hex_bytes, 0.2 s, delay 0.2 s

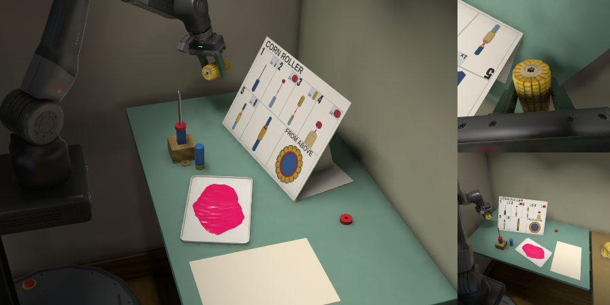R -43 975 1761, 29 96 4, -81 22 54, 47. Base. Camera 1125, 0 59 81, 100 0 0

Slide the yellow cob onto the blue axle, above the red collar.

9548036EB90D9485629BA800800800
